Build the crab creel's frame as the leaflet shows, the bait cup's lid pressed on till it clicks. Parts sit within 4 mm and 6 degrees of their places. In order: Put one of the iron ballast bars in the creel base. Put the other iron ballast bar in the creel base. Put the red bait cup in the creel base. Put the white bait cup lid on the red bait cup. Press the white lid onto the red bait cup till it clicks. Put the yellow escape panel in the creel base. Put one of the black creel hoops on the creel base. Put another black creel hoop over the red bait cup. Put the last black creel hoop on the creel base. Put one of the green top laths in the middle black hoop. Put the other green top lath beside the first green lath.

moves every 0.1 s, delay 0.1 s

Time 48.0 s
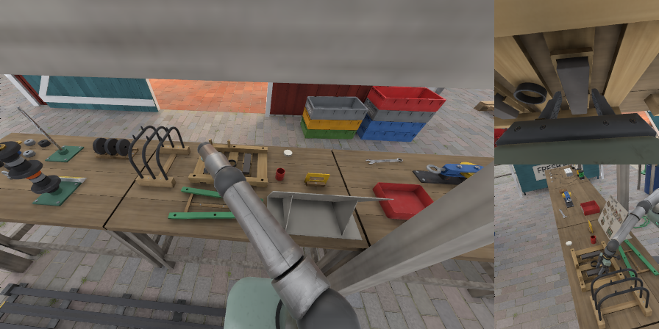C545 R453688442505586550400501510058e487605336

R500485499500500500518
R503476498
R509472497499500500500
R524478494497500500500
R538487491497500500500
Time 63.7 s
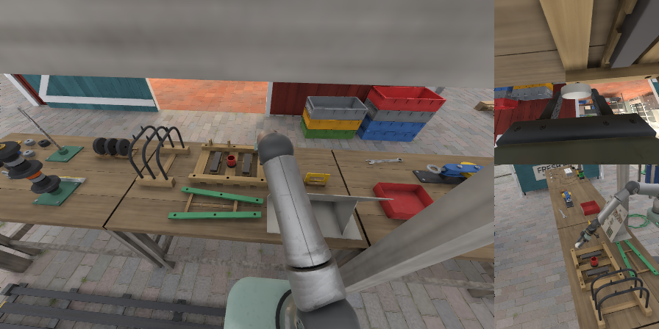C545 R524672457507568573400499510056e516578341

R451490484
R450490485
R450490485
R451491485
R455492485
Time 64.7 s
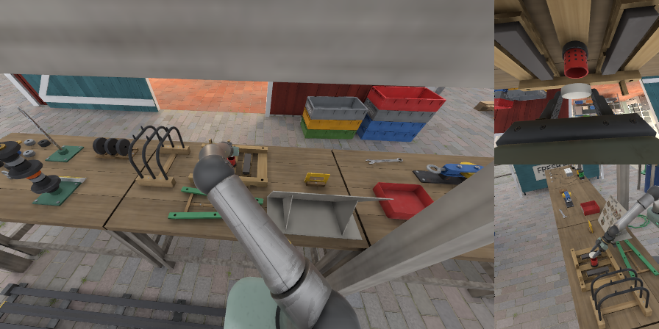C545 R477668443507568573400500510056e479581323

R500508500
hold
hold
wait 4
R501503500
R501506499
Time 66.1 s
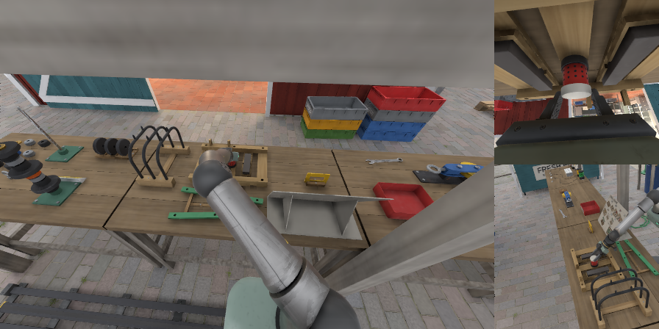C545 R477676442507568573400500510056e478586324

R500506501
R500506501
R500508502
R500509502
R500510501
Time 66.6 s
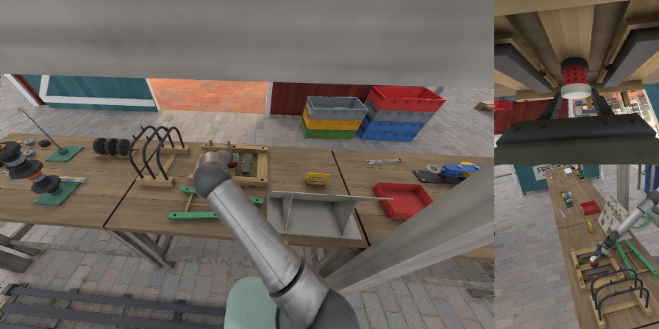C545 R477677443507567574400499510056e477587325

hold
hold
R501507499
R501504499
R500502498
R500500498498500499500
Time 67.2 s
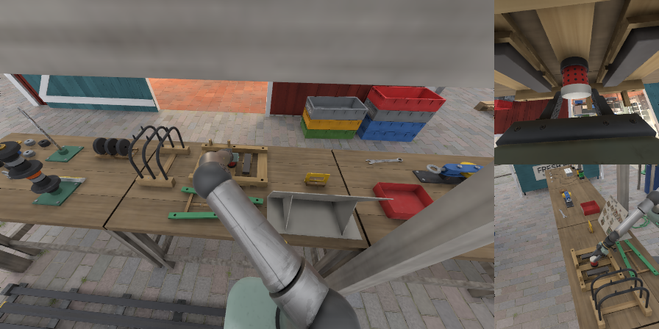C545 R477677443507567574400499509056e477587324

R500499498
hold
hold
hold
hold
R500497500
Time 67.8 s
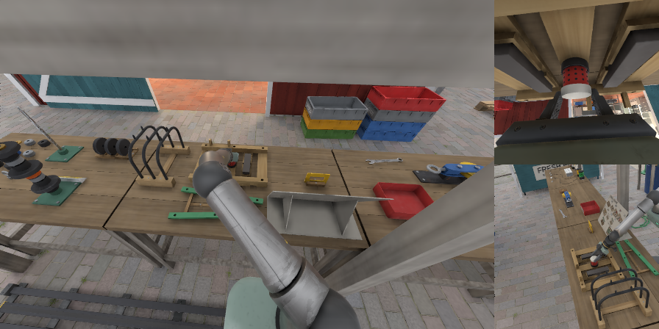C545 R477677442507568573400500510056e478586324

R500493500
R500492500
R500493500
R500496500
R500498500
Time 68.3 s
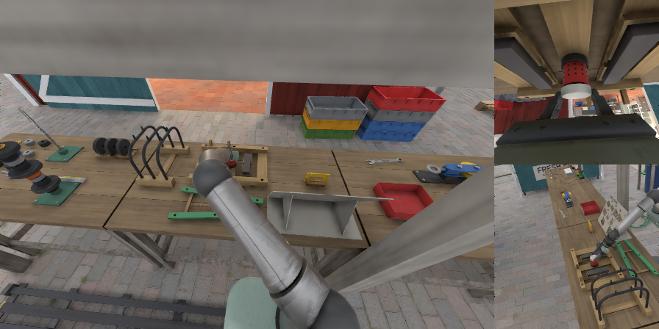C545 R477674442507568573400500509056e478584324

hold
hold
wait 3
R500502500501500501500
R500504500
R500505500501500501500
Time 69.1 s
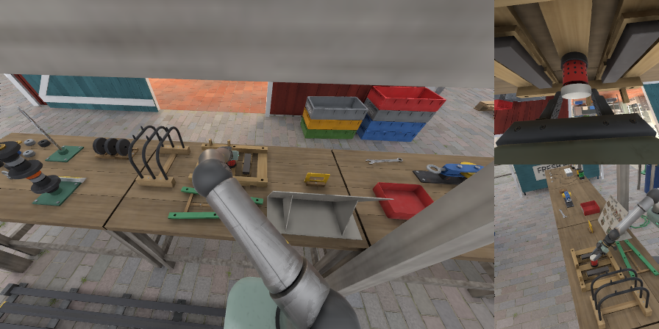C545 R477674442507568573400499510056e478584324

R500505501
R501505500
R500505500
R500505500
R500504500500500499516
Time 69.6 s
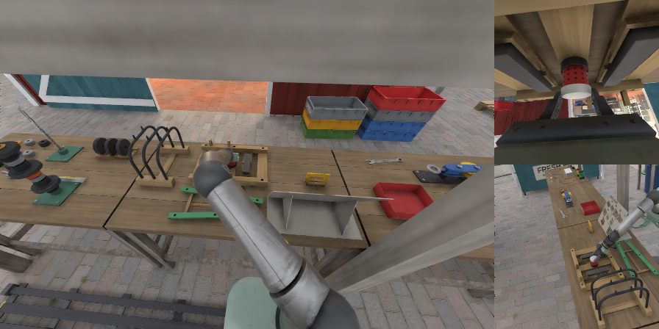C545 R477676442506567574400499510056e478586324

R500502500
hold
hold
R500499500
R500495500
R500490500
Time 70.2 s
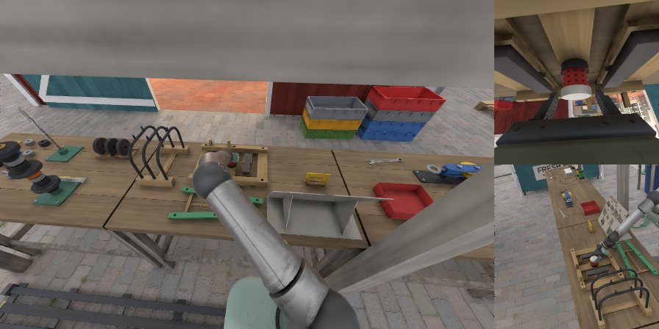C545 R477677442507567574400500510072e477587324

R500488500
R500489500
hold
R500498499
R500500500500500500460
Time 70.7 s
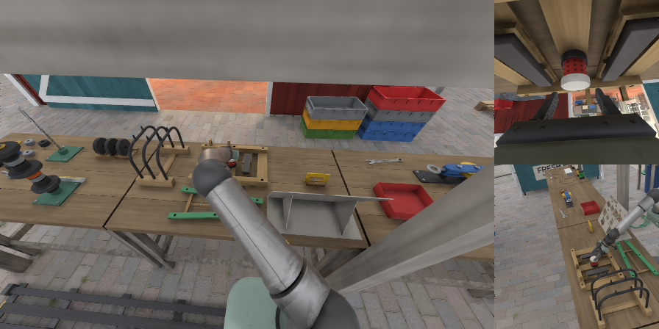C545 R477672442507567574400500509072e478584323

R500500500500500501460
R500500500500500500460
R500500500500500500489
hold
hold
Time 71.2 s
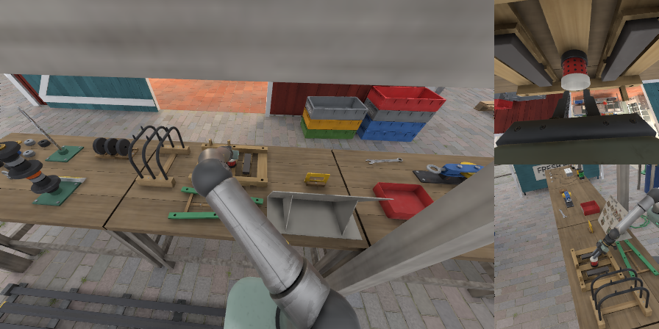C545 R477672442506567574400499509025e478583323

hold
hold
R500503500
R500506500
R500507501
R501506501
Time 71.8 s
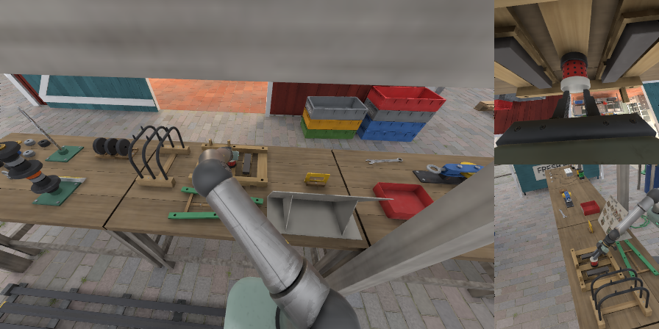C545 R477674442506567574400499509026e478584323

R501508501
R501510501
R500512501
R500513500
hold
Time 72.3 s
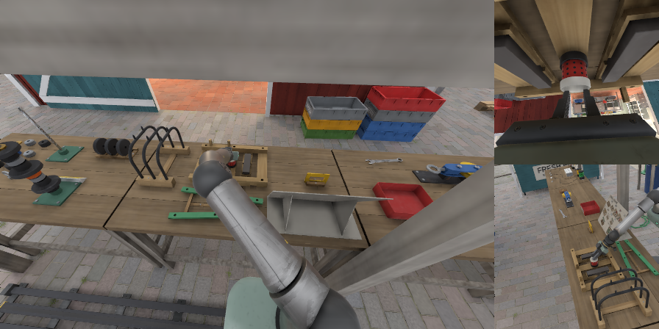C545 R477674444506566575400499509025e478586324

hold
R501508498
R501504496
R500499497
R500495498
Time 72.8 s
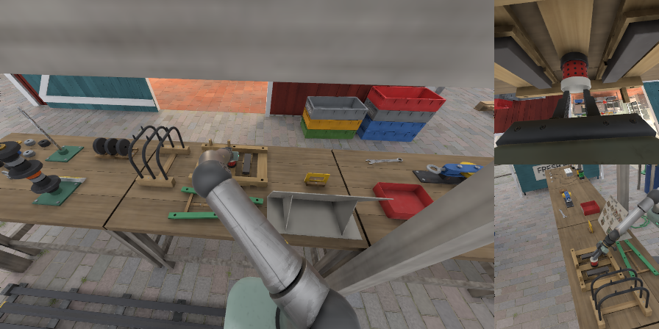C545 R477674443506567574400499509025e477585324

hold
hold
R500500500
hold
hold
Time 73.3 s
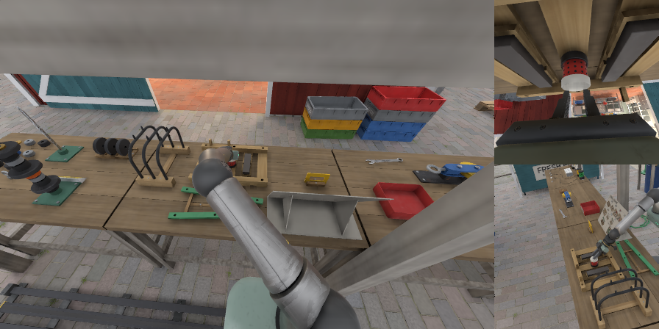C545 R477673442506567574400499509025e478584323

hold
R500501500500500500540
R500501500500500500540
R500500500500500500533
R500500500
hold
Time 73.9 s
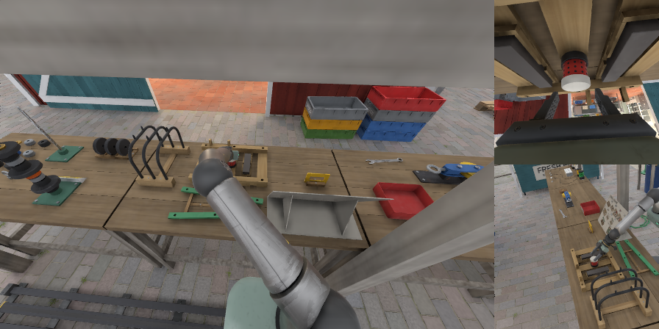C545 R477673442506567574400499509072e478584323

hold
R500501500
R500504500
R500508501
R500510501
R500510500
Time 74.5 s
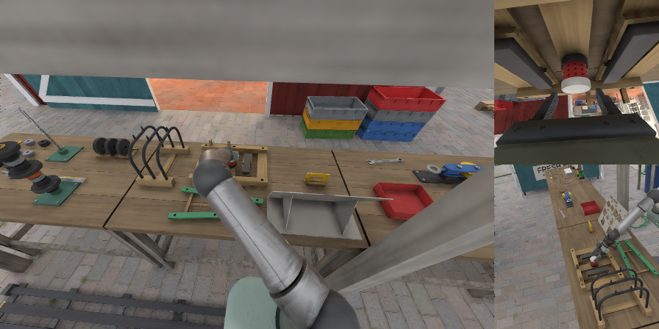C545 R477675442506567574400499509072e478585324

hold
R500502500
R500500500500500500460
R500500500500500500460
R500500500500500500460
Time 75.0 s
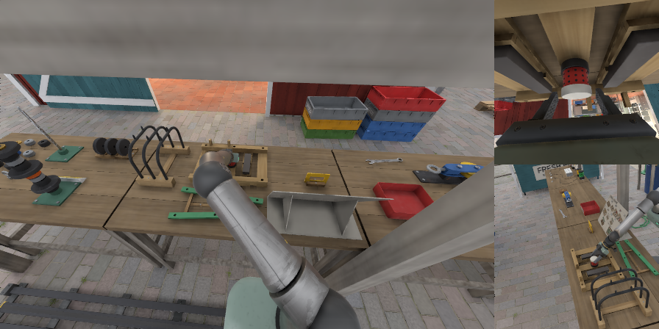C545 R477677442506567574400499510062e478587324

R500500500500500500490
R500500500500500500490
R500498500500500500490
R500496500
hold
R500499500
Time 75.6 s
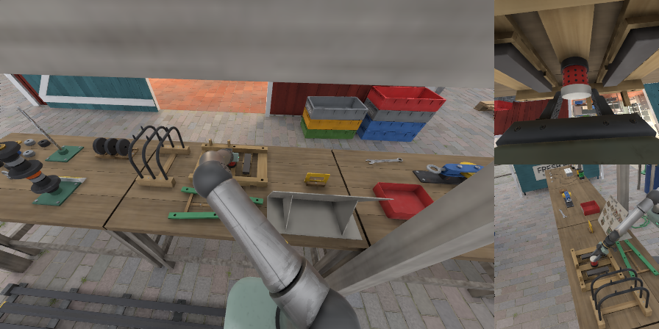C545 R477676442506567574400499510056e478586324

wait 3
R500502500
R500504500
hold
R500501500
hold
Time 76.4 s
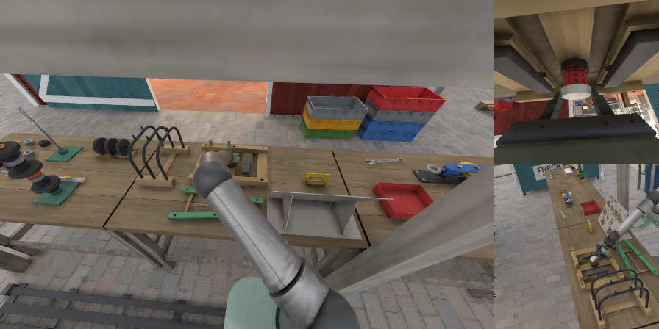C545 R477677442506567574400499510056e478587324

hold
R500500500500500500519
hold
hold
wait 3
R500494500
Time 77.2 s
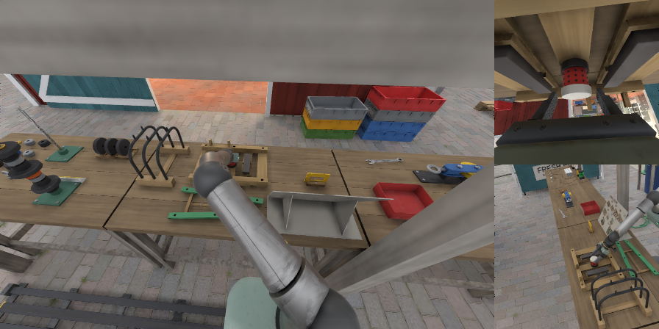C545 R477677442506567574400499510075e478587324

R500486500
R500474499500503504500
R501465499500507508500
R505459499500510511500
R508457498499512513500
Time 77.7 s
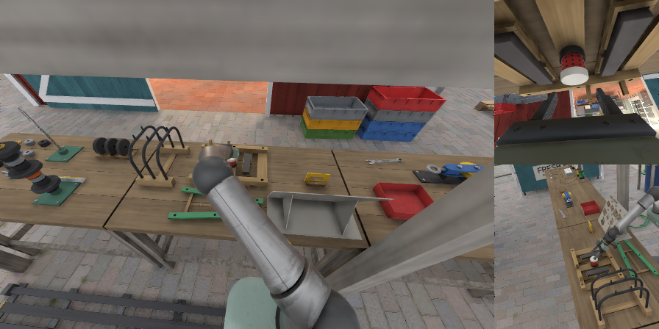C545 R477667442506568573401493515075e479579322

R513457497499513514500
R518460495499513514460
R525465494499513513460
R532471492499513513460
R537478490500513513488
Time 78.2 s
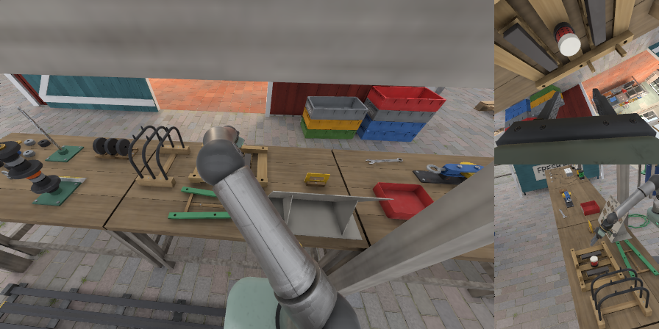C545 R486644440506570571413469538046e487563317

R541485489500514513500
R542493489499513513500
R543499489499513513500
R544503489499513513500
R543507489499513513500
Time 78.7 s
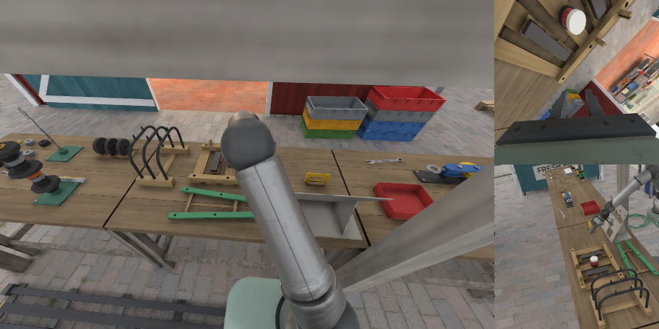C545 R508637434506572569436450558034e502550315

R544509489499514512500
R543509489499514512500
R542509489499513513500
R544509489499513513500
R544509488500514512500
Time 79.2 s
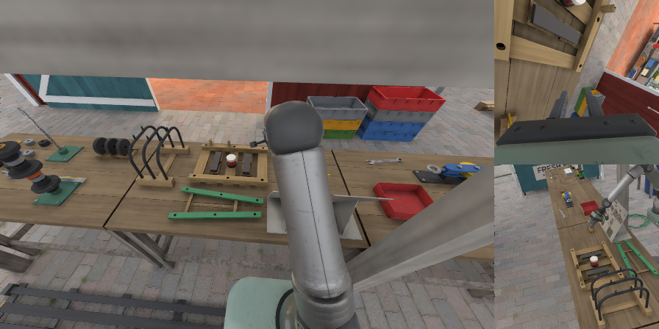C545 R533642427506574567467438571034e522543316

R542509488500514512500
R543509489499514512500
R544509489499514512500
R542510488499514513500
R543509489499514513500
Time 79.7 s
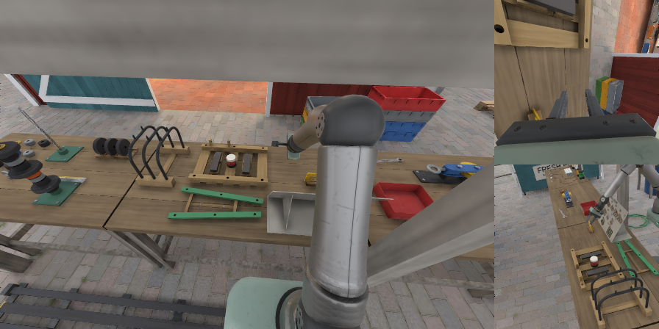C545 R557647420506576565502435576034e545541316

R543509489499514512500
R543510489499514511500
R543510489500514512500
R543509489500514512500
R544509488499514511500
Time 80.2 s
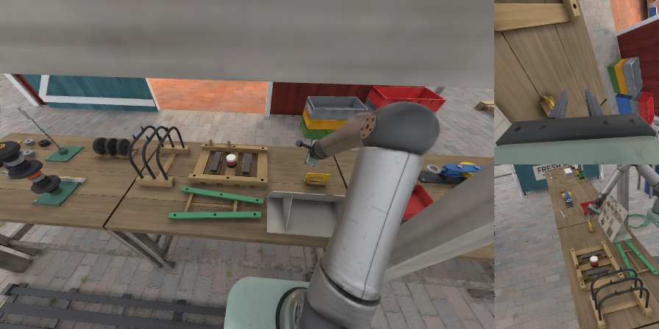C545 R580652414505578562538440571034e565544313

R542509489499514511500
R543509489499515512500
R544509489499515512500
R542509489500515511500e520509498
R543509488500515510500e519510499
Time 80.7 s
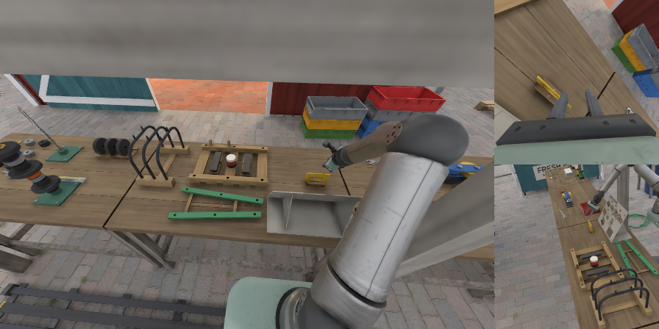C545 R604657408505580560568454557034e576548312

R544509488499515511500e515511502
R542510489499515511500e513513504
R543509489499515510500
R543509489499515510500
R543509489500515511500
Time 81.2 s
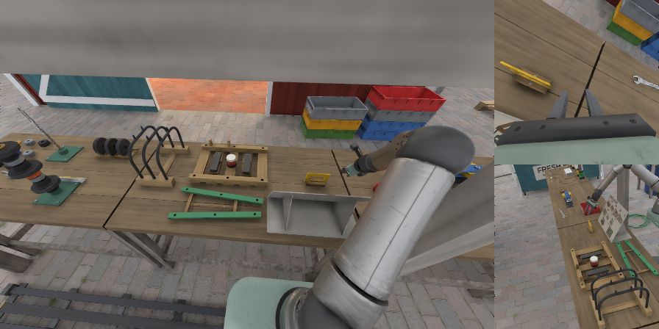C545 R628662401505582557589471534034e585554313

R543510489500515511500
R543509488499515510500
R542509489499515510500
R540508490500515509500
R536508491500513508500
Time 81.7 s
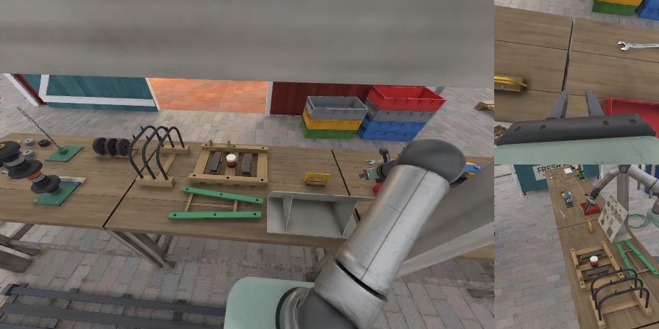C545 R652667394504583555599491506034e593565316

R525505493499509506500
R515503496499506503500
R507501498500503501500
hold
hold
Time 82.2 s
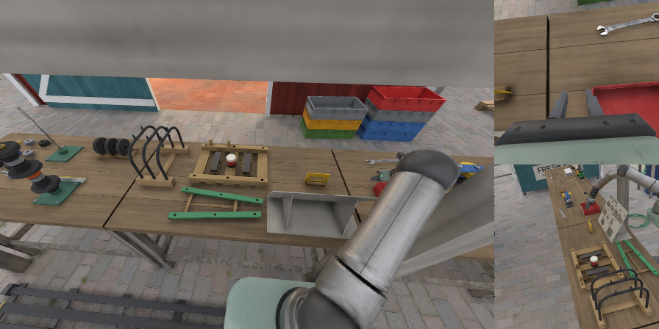C545 R664670391505584554600501491034e598572317

hold
B500503500
B500513500
B500526500
B500539500
